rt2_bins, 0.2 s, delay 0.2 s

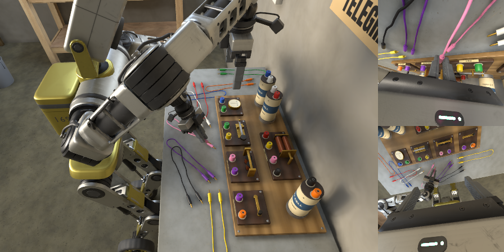R 425 -42 449, 0 0 -100, 0 -100 0, 110. L 361 29 68, 48 -32 -82, 55 83 0, 10. Base. Camera 291 -582 845, 1 66 -75, 100 -4 -2

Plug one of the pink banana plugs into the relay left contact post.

0 128 128 128 128 128 128 0 128 137 136 135 148 176 254 128 128 128
